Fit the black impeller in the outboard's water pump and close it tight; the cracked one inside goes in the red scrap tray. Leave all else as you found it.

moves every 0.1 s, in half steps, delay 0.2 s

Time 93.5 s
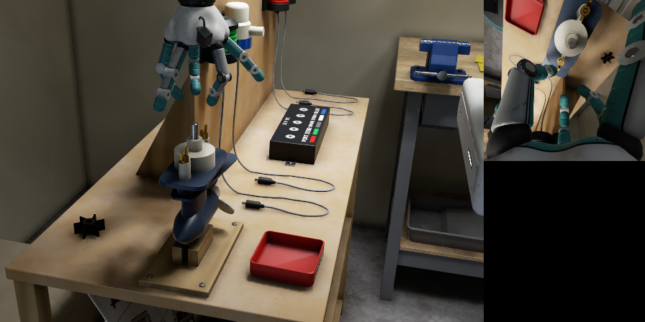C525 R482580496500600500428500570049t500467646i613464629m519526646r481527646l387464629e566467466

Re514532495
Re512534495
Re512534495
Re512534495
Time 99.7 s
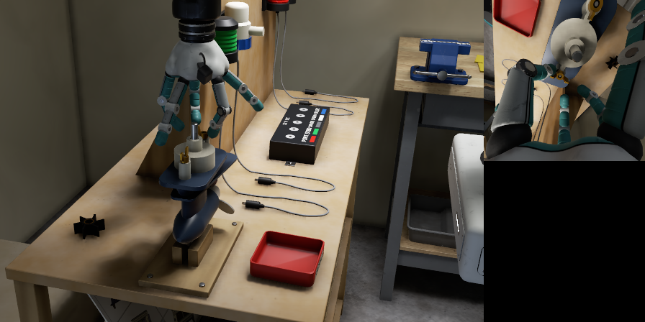C525 R483594497500600500428500570050t500466647i613464629m519526646r481527646l387464629e568486465

R487498527t500503499
R477500521
R470498507
R469498489
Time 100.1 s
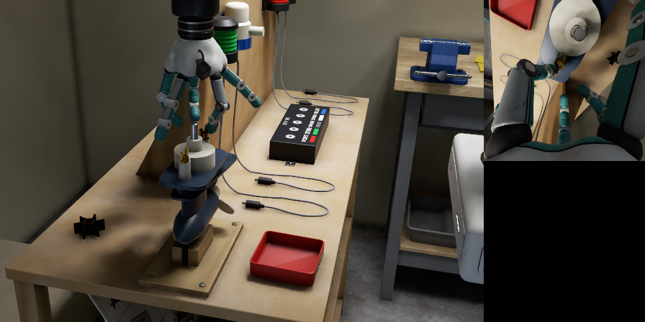C525 R480594502500600500428500569050t500466647i613464629m519526646r481527646l387464629e565488468

R479498473t500504498
R492498464t500503499
R508498464
R525500471t500497502
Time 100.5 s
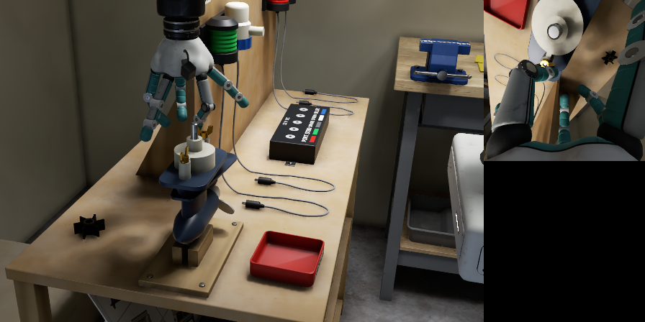C525 R475594498500600500428500569046t500472644i613464629m519526646r481527646l387464629e563489467

R535500486t500494502
R538500502t500492503
R531498521t500492502
R520498533t500493502
